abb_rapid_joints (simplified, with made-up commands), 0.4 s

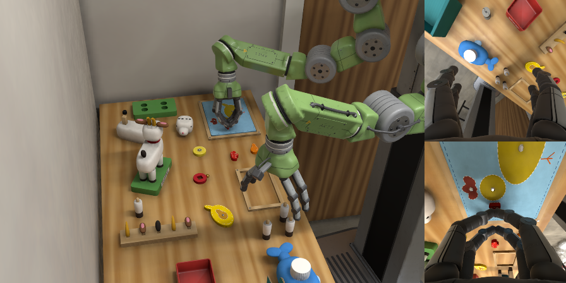R joints 32 -23 65 56 146 131 -68, 414 -338 42, 4 25 -97, -99 16 0, 0, tips 19 -7 144, 18 4 144, -18 5 145, -18 -5 146. L joints 6 -7 96 28 109 160 -135, 514 241 250, -1 0 -100, 53 -85 -1, 126, tips 18 74 147, 18 -74 147, -18 -74 147, -18 74 147. Torso joints 744. Base. Camera 938 1045 1115, -25 -75 -62, -95 32 0
T_ROB_R: MoveAbsJ [32.3,-23.2,65.5,56.4,146.4,131.1,-67.8], v10, fine, tool0;
T_ROB_R: g_MoveTo 0.0;
T_ROB_R: Set_thumb [18.5,-6.8,144.1];
T_ROB_R: Set_index [18.4,4.0,144.1];
T_ROB_R: Set_middle [-18.4,5.3,145.5];
T_ROB_R: Set_ring [-18.4,-5.1,145.6];
T_ROB_L: MoveAbsJ [5.6,-7.5,96.3,28.1,108.9,160.3,-134.7], v10, fine, tool0;
T_ROB_L: g_MoveTo 126.1;
T_ROB_L: Set_thumb [18.4,74.0,146.6];
T_ROB_L: Set_index [18.4,-74.1,146.5];
T_ROB_L: Set_middle [-18.4,-74.1,146.5];
T_ROB_L: Set_ring [-18.4,74.1,146.5];
Set_torso [744.3];
Set_base [0.0,0.0,0.0];

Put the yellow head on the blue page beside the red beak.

T_ROB_R: MoveAbsJ [24.4,-19.5,66.5,55.6,141.7,133.4,-61.5], v150, fine, tool0;
T_ROB_R: g_MoveTo 42.9;
T_ROB_R: Set_thumb [18.4,-29.4,146.4];
T_ROB_R: Set_index [18.4,29.3,146.5];
T_ROB_R: Set_middle [-18.4,29.9,146.1];
T_ROB_R: Set_ring [-18.4,-29.7,146.2];
T_ROB_L: MoveAbsJ [5.6,-7.5,96.4,28.1,108.9,160.3,-134.7], v10, fine, tool0;
Set_base [0.2,-0.2,0.0];
